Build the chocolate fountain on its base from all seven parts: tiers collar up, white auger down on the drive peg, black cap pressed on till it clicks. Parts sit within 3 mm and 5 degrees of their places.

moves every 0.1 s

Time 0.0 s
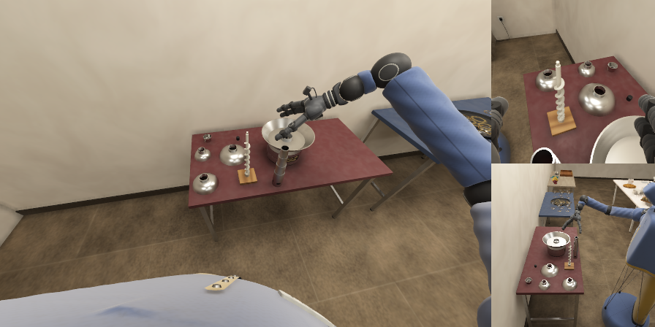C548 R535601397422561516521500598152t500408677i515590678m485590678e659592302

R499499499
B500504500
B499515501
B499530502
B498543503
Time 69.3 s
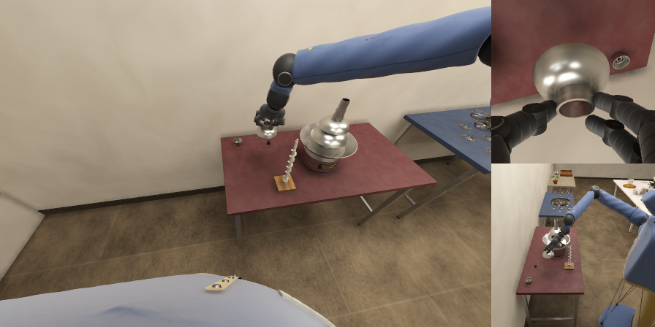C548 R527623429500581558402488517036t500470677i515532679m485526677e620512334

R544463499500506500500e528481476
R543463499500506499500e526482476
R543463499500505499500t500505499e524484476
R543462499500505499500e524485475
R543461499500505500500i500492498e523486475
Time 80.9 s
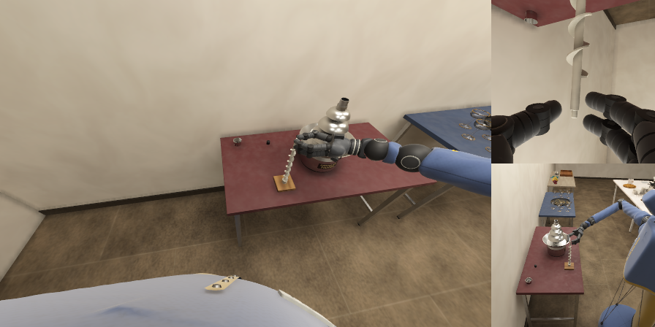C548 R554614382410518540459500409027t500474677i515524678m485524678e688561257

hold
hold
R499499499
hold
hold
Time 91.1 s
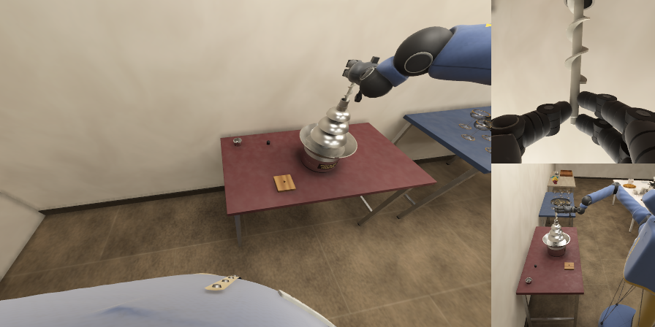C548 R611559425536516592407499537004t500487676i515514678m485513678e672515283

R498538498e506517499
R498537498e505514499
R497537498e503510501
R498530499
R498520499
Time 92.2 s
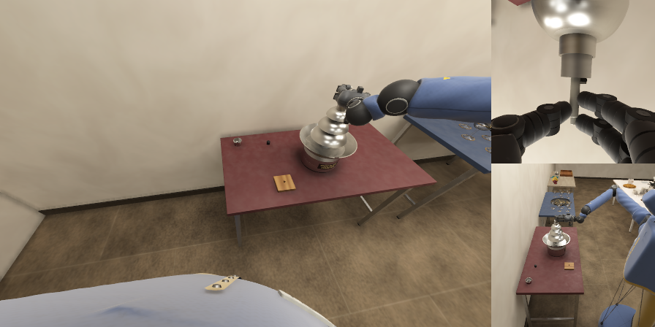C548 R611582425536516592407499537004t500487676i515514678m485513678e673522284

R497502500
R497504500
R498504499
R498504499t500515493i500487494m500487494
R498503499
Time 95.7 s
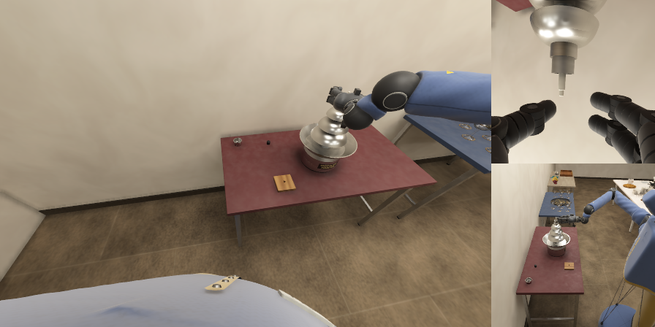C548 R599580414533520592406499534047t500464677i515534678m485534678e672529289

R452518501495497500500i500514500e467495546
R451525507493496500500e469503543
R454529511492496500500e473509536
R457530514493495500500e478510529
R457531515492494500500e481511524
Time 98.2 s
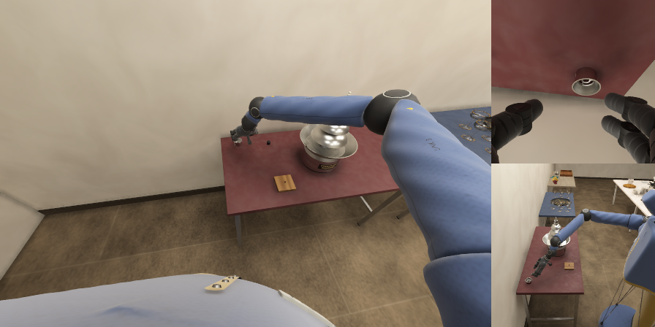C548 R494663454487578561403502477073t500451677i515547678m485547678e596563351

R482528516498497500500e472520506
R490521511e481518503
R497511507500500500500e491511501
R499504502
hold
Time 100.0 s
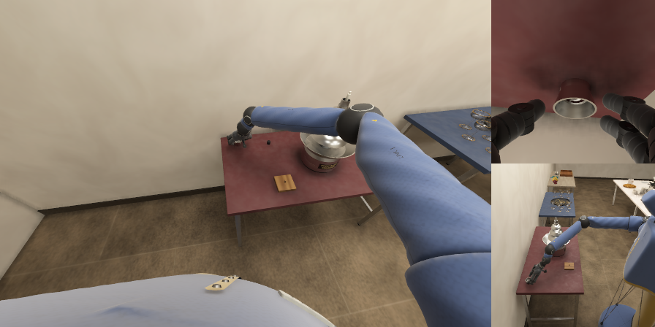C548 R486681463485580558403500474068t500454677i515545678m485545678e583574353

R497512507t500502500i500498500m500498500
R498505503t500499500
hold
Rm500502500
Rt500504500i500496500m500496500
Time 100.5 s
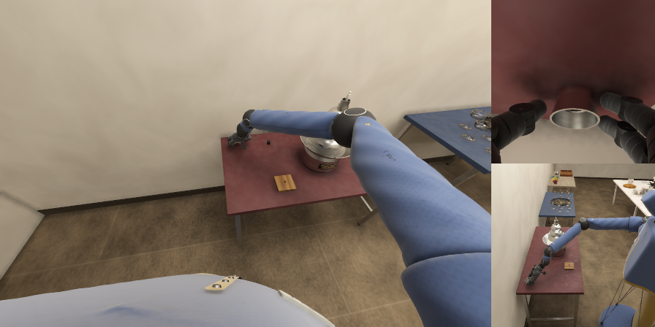C548 R485685466485580558403500474064t500456676i515543678m485543678e580577353

Ri500495500m500495500
Rt500505500i500495500
Rt500505500i500495500m500495500
Rt500505500i500495500m500495500
Rt500505500i500495500m500495500
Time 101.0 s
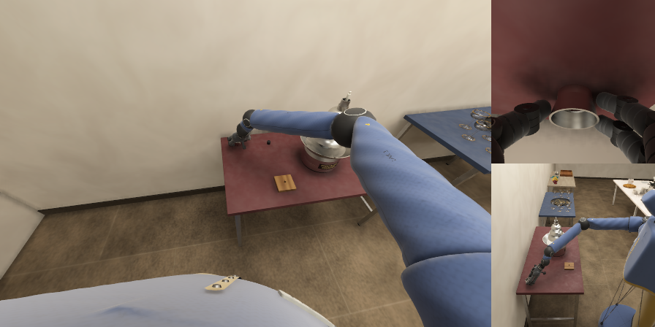C548 R485685466485580558403500474052t500462677i515537678m485536678e580577353

Rt500505500i500495500m500495500
Rt500499500i500495500m500501500
Rt500499500i500495500
Ri500495500
Ri500495500
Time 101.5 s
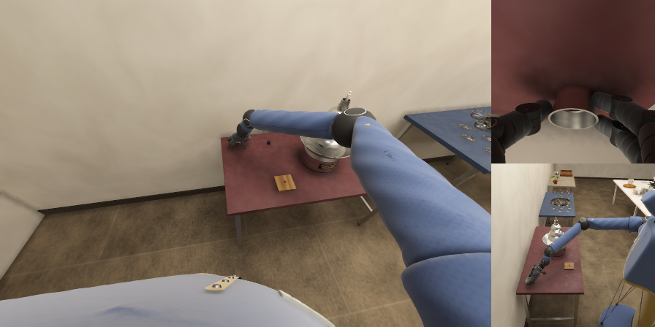C548 R485685466485580558403500474048t500463677i515530678m485536678e580577353

Rt500505499i500497499m500496499
Rt500510498i500495498m500493499
Rt500514496i500492497m500490498
Rt500512497
Rt500512497i500491498m500491498
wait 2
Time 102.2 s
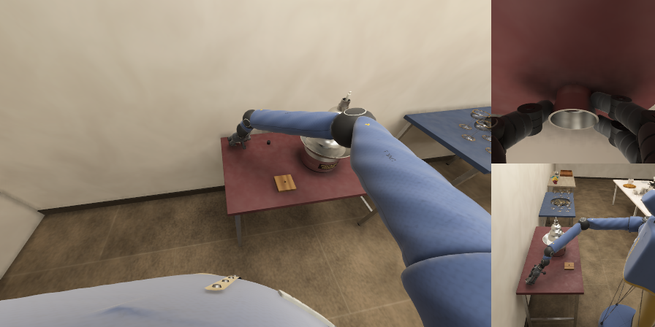C548 R485686466485580558403500474044t500465676i515530678m485534678e580577353

R499490499500499501500
R499480499e503490501
R501466499e505480502
R504457498500501500500e507475502
R514452495500502500500
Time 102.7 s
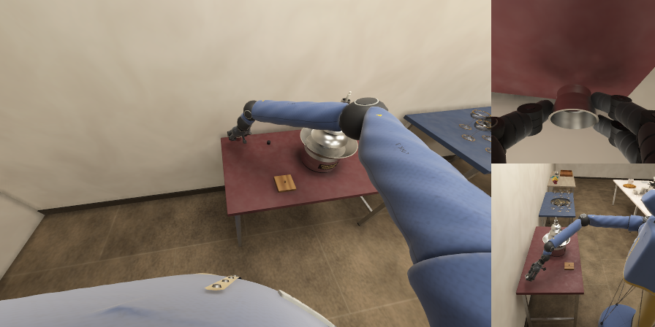C548 R487671465484580558403499474044t500465676i515530678m485534678e584569353

R524452492500503500500
R532454490500503500500
R535457489499504500500e531474492
R537459488499504500500
R537460487499505499500
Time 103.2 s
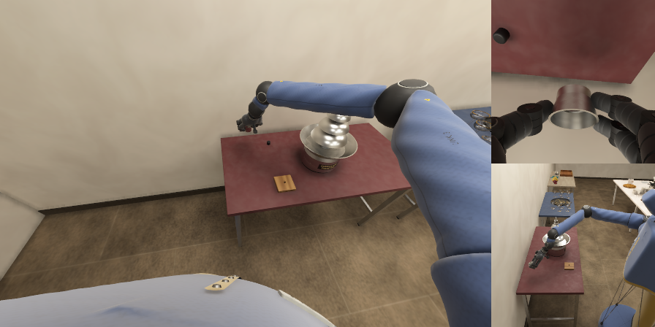C548 R504649460487580559402499480044t500465676i515530678m485534678e601555349

R539461487499505499500
R539461487500505500500e531476487
R540462487500505500500
R539462487499506500500
R539462487499506500500
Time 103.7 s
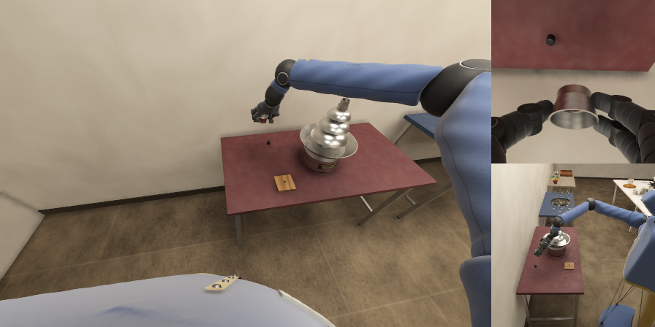C548 R525629453493580560401499490044t500465676i515530678m485534678e618542341

R539462487499506499500
R539462487499506499500e524478483
R539461488500507499500e523476482
R539462487500507499500e523478481
R539462487499506500500e522479481
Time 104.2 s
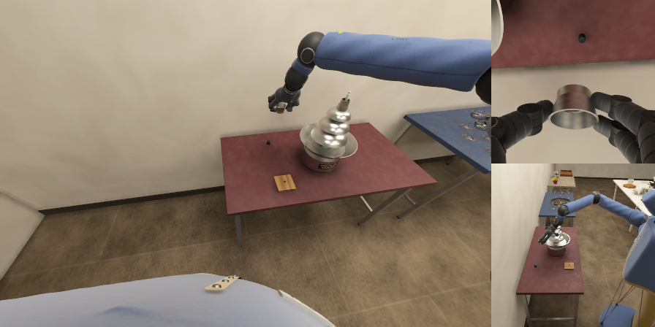C548 R546609447500579561400500501044t500465676i515530678m485534678e632530331

R539462487499506500500
R539461487499506500500
R538461487499506499500
R539461488500506499500
R539461488500506500500
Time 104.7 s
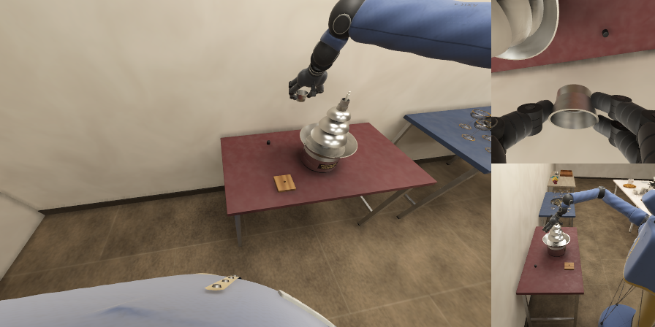C548 R567590440506579560401499511044t500465676i515530678m485534678e643520320

R538461487499506500500e516471475
R539461487499506499500e512460472
R539461487500506499500e510456469
R540464486500505500500e513468469
R542467486500505500500e517482471
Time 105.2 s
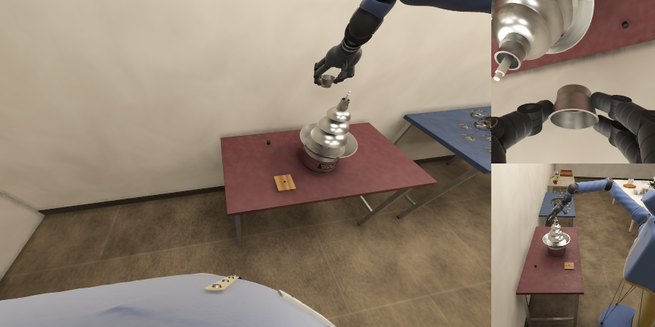C548 R589570434512580559402499521044t500465676i515530678m485534678e651501304

R545474485499504500500e520494473
R547482485499504500500e522501474
R542497486500503499500e522508477
R533510489500503499500e519512482
R519518493
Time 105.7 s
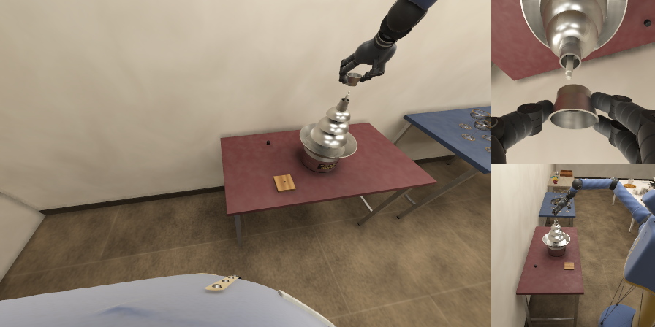C548 R611568427515580558404499526044t500465676i515530678m485534678e661501291

R506517497
R499510499
hold
hold
hold
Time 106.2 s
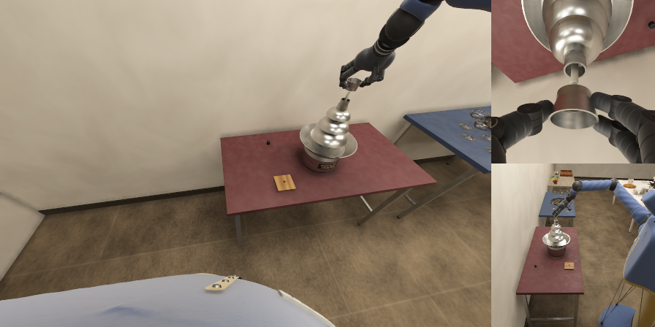C548 R612572427516580558404500527044t500465676i515530678m485534678e663504291

hold
hold
R498498499
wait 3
R498499500
R499501501501500500500
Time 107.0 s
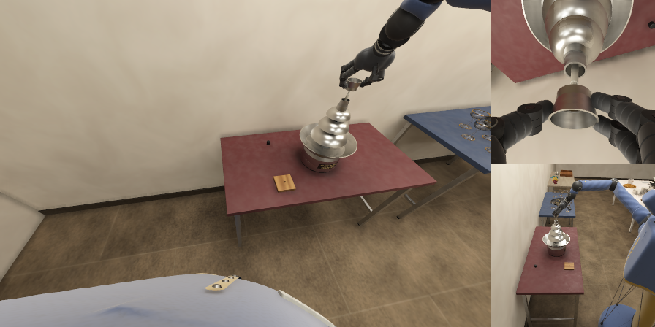C548 R612572427516580558404500527044t500465676i515530678m485534678e663504291

R499503501
R499504500
R498504499
R498504499
R499504499
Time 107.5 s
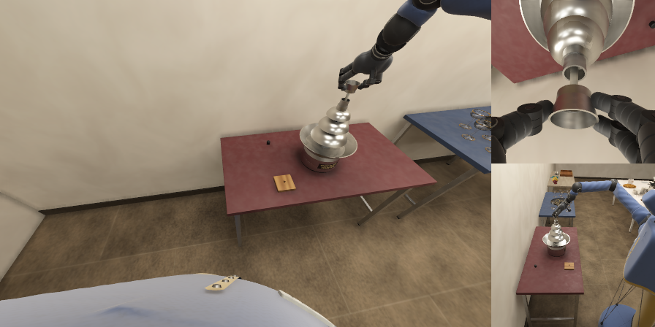C548 R612575427516580559404499527044t500465676i515530678m485534678e663506291

R499504499
R498504499
R498504499
R498504499
R498504499
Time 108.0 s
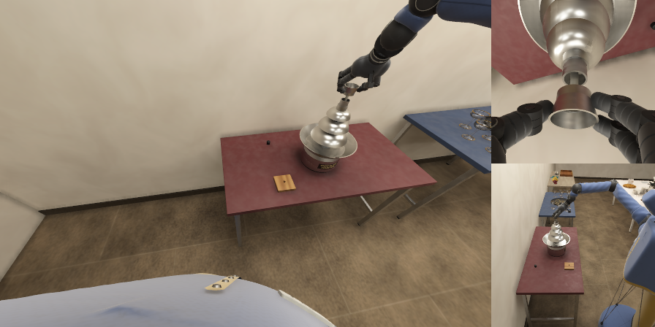C548 R612578427516580559404499527044t500465676i515530678m485534678e664507291

R498504499
R498504499
R499504499
R499504499
R498504499
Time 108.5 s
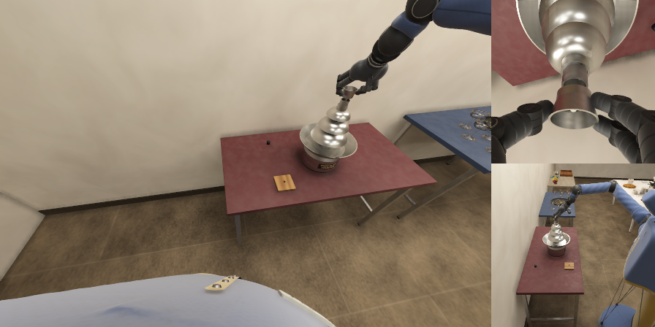C548 R612581427516580559404499527044t500465676i515530678m485534678e664509292

R498504499
R498504499
R499504499e501502500
R499504499
R498504499
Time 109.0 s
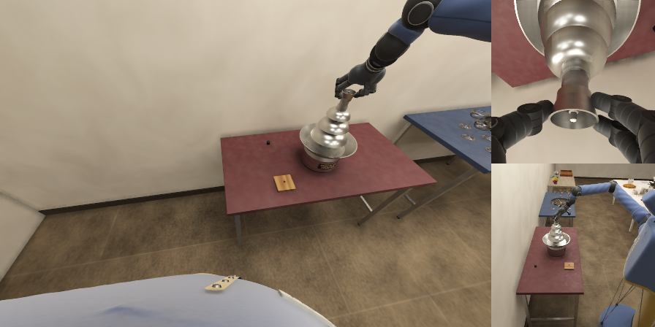C548 R612585427516580559404499527044t500465676i515530678m485534678e664510292

R498504500
R498504500
R498504500
R499504499
R499503499
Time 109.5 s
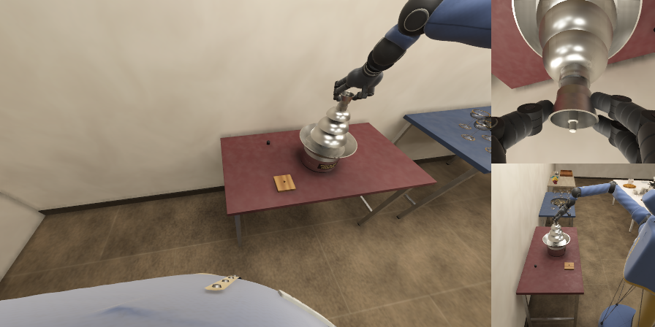C548 R612588427516580559404499527044t500465676i515530678m485534678e665512292

hold
R499498499
R499498500
hold
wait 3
Rt500507499i500493499m500493499
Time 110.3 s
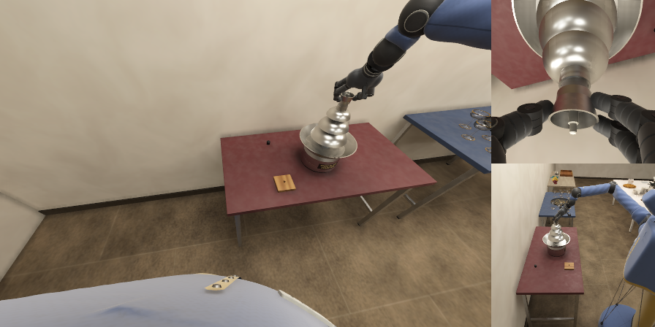C548 R612588427516580559404499527045t500465676i515530678m485534678e665512292

Rt500502500i500498500m500498500
Rt500499500i500501500m500501500
Rt500498500i500502500m500502500
Rt500497500i500504500m500504500
Rt500496500i500505500m500505500
Rt500490500i500514500m500510500
R498498499t500492500m500507500
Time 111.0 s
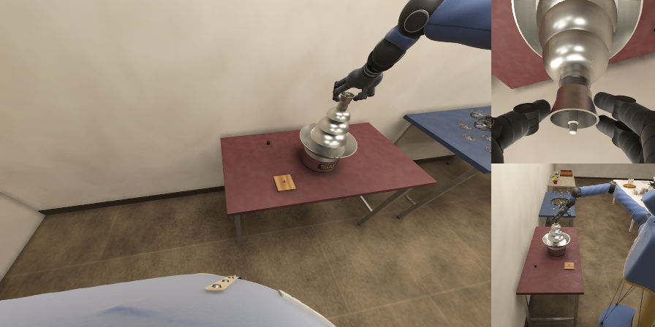C548 R612588427516580559404499527057t500459676i515537678m485541678e665512292

Rt500494500i500509500m500505500
hold
hold
hold
R497491496
R496483492
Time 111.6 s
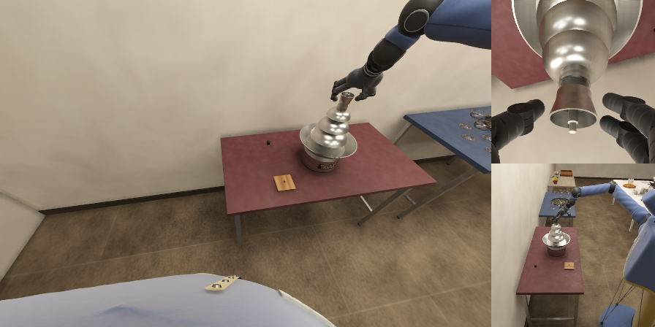C548 R612588427516580559404499527069t500453676i515545678m485545678e665511292

R494474488
R490470486t500504500i500496500m500496500
R478472488499499500500t500512500i500488500m500488500
R465479492498498500500t500512500i500488500e485481510
R454494500497498500500t500507500i500493500m500494500e475473518
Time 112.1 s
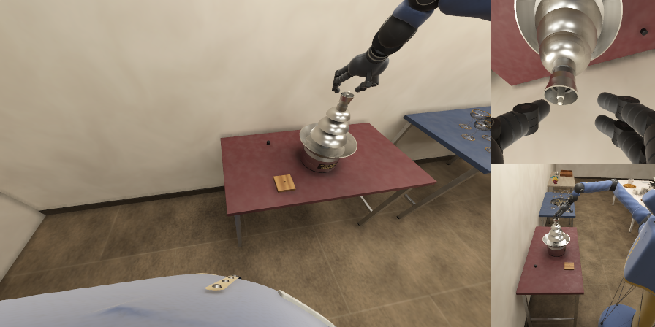C548 R603575422514580558403499525052t500462677i515537678m485537678e662504292

R450508506497497500500t500504499i500497499m500497499e471479525
R453523511496497500500t500503500i500496500m500497500e474497530
R460532513496497500500t500503500i500497500m500498500e478511532
R466538516496496501500t500506499i500494499m500495499e481518532
R469539517497495501500t500501500i500499500m500499500e483521530
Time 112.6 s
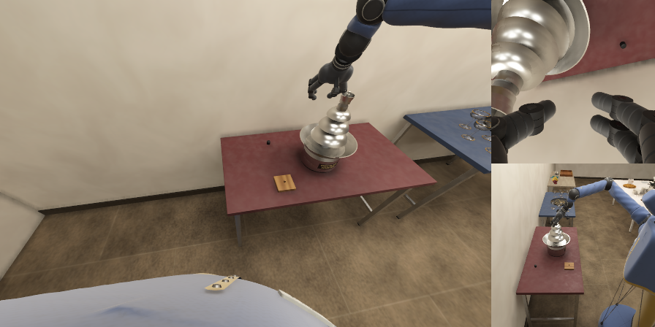C548 R581587428511584553402501520041t500468676i515531678m485532678e648501307

R471542517497495500500t500505499i500496499m500496499e483523529
R472543517497496500500t500499501i500501501m500500501e482525529
R474543518496496501500e482525527
R476542518496495501500e484534527
R477543518497495500500e484538526
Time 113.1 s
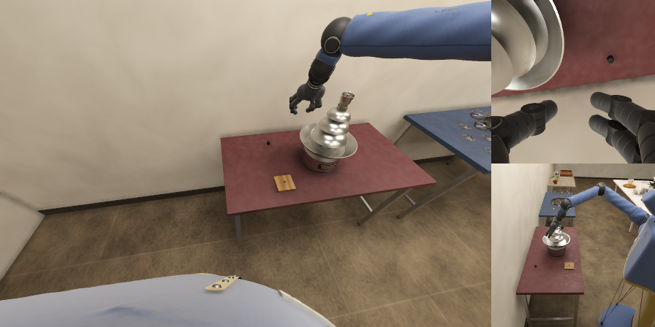C548 R567610437506588548401501512039t500469677i515530678m485531678e638513322

R478544518497495500500t500499500e482535525
R477545519496496500500e478530524
R476544519496496501500e476530524
R475545518497495500500e475532523
R476544518497496500500e473531522
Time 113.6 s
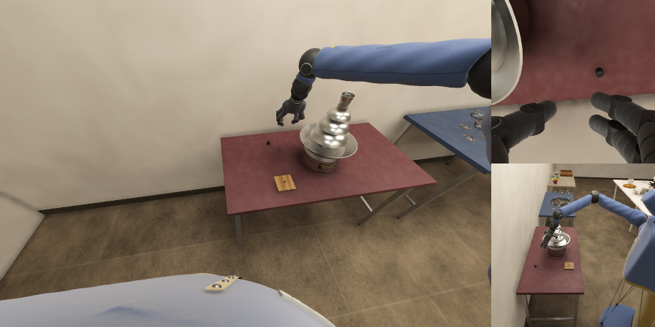C548 R557632446503591542400501505040t500468677i515530678m485531678e626529335

R476545518497496500500e471531521
R477544518498496500500e470531520
R477545518498496500500e469534519
R478544519498497501500e466534519
R480544518498498501500
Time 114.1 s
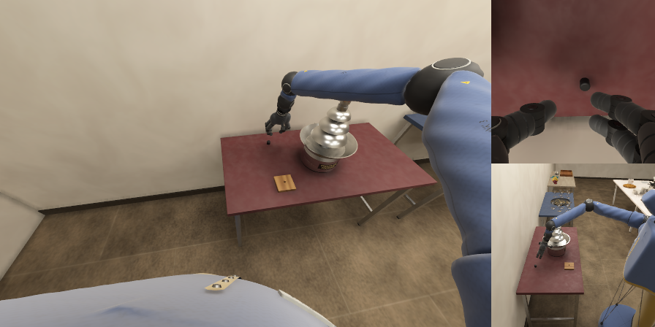C548 R545657456500593536400501497040t500468677i515530678m485531678e609544346

R485542516499498500500
R491532512
R496521508
R499510503
hold
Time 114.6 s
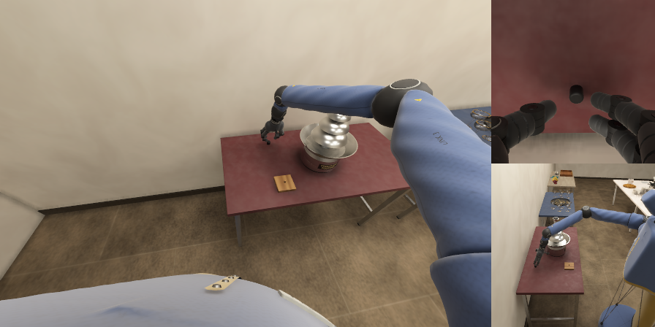C548 R540675463498594534400500495040t500468677i515530678m485531678e600555349

hold
hold
R498505502500499500500t500504500i500496500m500496500
R497513505t500503499i500497499m500497499
R497520507t500510497i500491498m500492498
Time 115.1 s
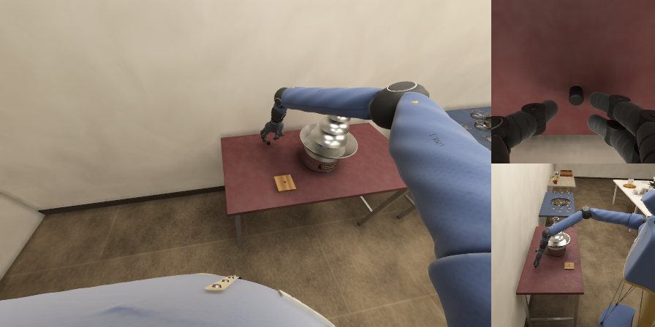C548 R540678464498594534400500494035t500470677i515528678m485529678e598558350

R497522508t500503499i500497499m500498499
R497518507500500500500t500507498i500494498m500495499e482515505
R499512504t500497502i500502501m500501501
R499504502
hold
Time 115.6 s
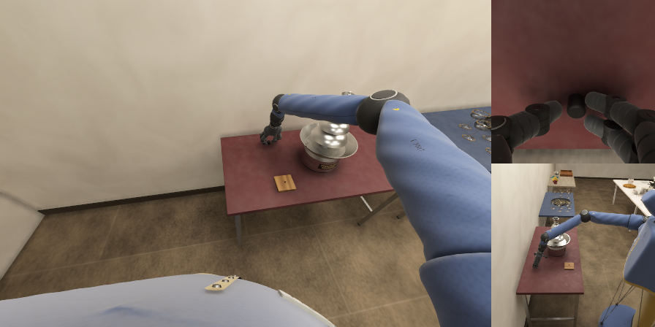C548 R539686467498594534400500494027t500475675i515524677m485525677e593563351

hold
Rt500504500i500497500m500497500
Rt500505500i500495500m500496500
Rt500505500
Rt500505500i500495500m500496500
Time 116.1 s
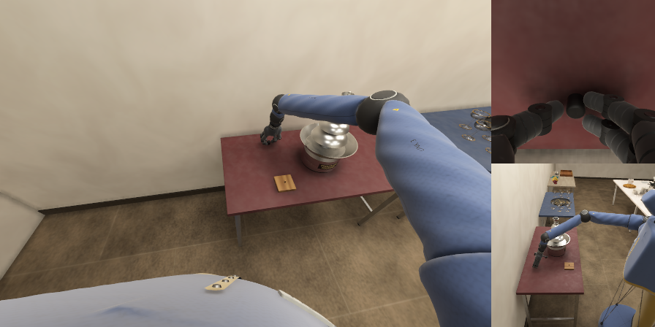C548 R539687467498594534400500494022t500478677i515521678m485522678e593563351

Rt500505500i500495500m500496500
Rt500505500i500495500m500496500
Rt500505500i500495500m500496500
Rt500499500i500501500m500496501
Rm500496500
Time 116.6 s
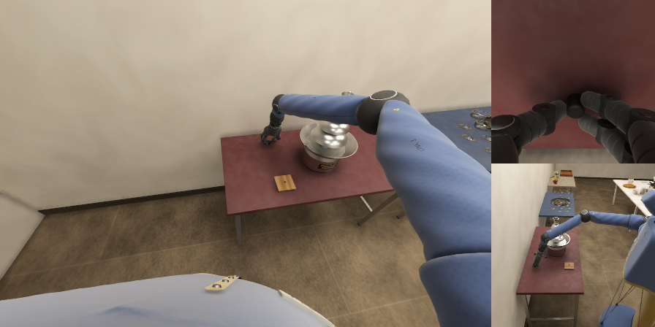C548 R539686467498594534400500494015t500480677i515519679m485518678e593563351

Rt500506498i500496498m500498499
Rt500515495i500489497m500494497
Rt500517494i500488497m500493497
Rt500516493i500487496m500490496
Rt500516493i500486495m500488495
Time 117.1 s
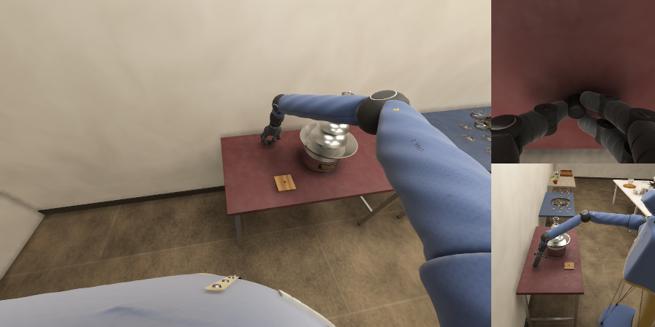C548 R539686467498594534400500494011t500484676i515518678m485517678e593563351

hold
Rt500516493i500485494
Rm500488495
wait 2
R499491499t500517492i500485494m500487495
R499480498t500518492
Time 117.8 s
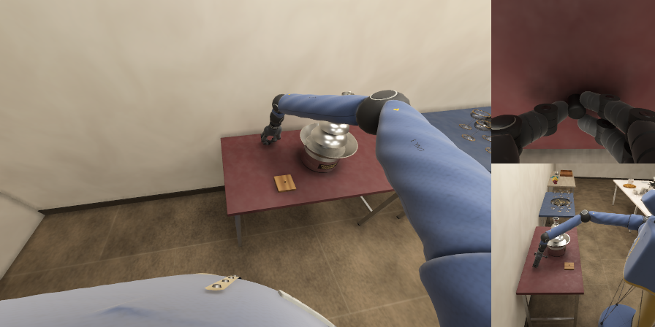C548 R539686467498594534400500494011t500484676i515517678m485517677e593562351

R500465498i500484494
R502454497500501499500
R509447494500502500500t500519491m500486494
R517447490500502500500t500521490i500482492m500484493e520467493
R523448487499503500500i500481492m500483493
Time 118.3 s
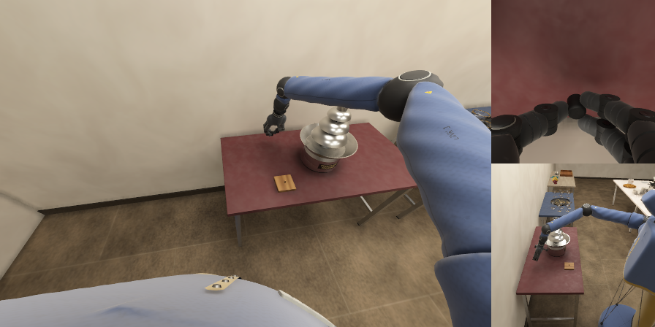C548 R542666465499594535400500496010t500484676i515517678m485517677e602548348

R524449485499503500500
R525450485499504500500
R526451484499504500500
R526451484499504500500e522470485
R527450484499504500500
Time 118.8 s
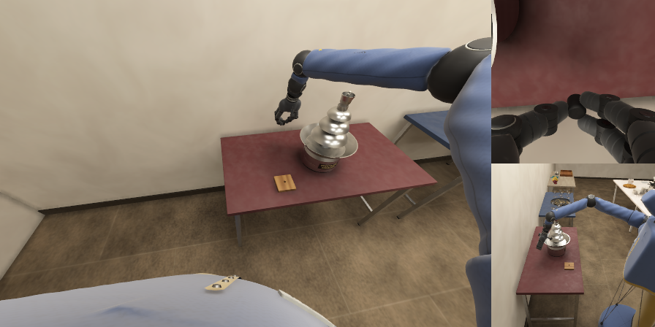C548 R556637457501594535400500503010t500484676i515517678m485517677e617531340

R526450485499504499500
R526451485499505499500
R526451485499505500500
R526450485500505500500e517475482
R526450485500505500500e513470482
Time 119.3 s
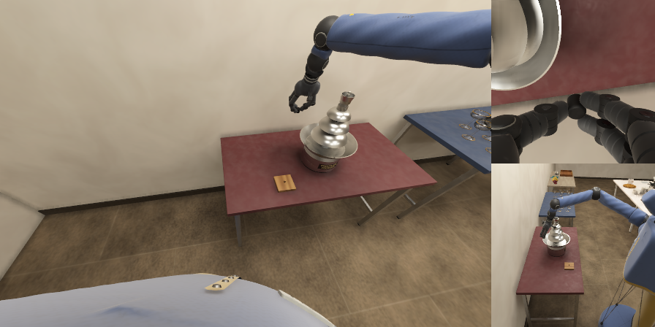C548 R569614450503594534400500510010t500484676i515517678m485517677e628517330

R525450484499505500500e508462481
R526450484499505500500e506461480
R526450484499504499500e503457477
R527452484499504499500e504463477
R528451484500504500500e508471478
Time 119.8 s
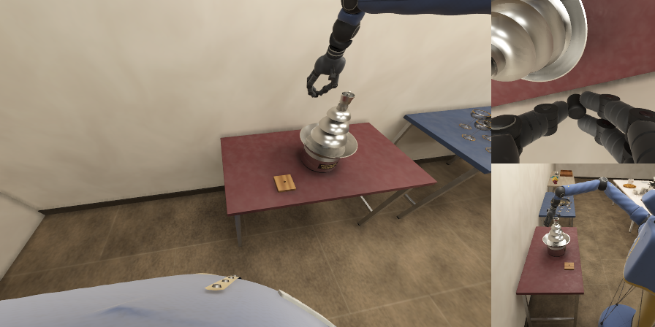C548 R584589442507594534402500518010t500484676i515517678m485517677e632495317

R530455482500504500500e509473476
R533458481499504500500e507470474
R536464479499504500500e512478473
R538474477e518489475
R536494479500502499500
